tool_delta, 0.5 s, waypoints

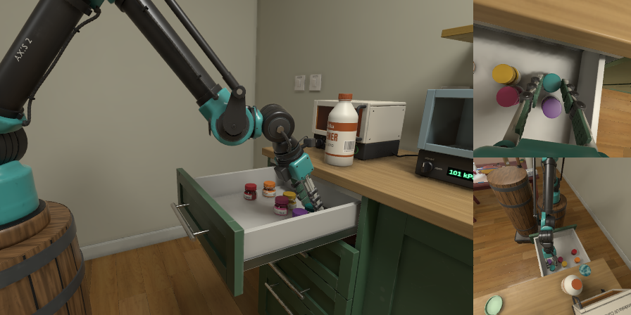R 202 289 643, 45 87 22, 45 0 -90, 37. Camera 349, 0 25 97, 100 -1 0

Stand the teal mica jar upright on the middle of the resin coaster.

R581378376500500500494
